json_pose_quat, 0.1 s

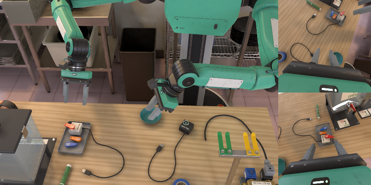R 604 -450 130, 62 0 -78, 0 -100 0, 66. L 643 -144 163, 17 -52 -84, -93 -37 4, 32. Camera 1328 -18 1005, -67 -16 -73, -19 98 -4
{"right": {"position": [0.604, -0.450, 0.130], "rotation": [0.002, 0.945, 0.000, 0.328], "gripper": 0.066}, "left": {"position": [0.643, -0.144, 0.163], "rotation": [0.176, 0.797, -0.534, 0.222], "gripper": 0.032}}

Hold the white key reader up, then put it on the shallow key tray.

{"done": true}
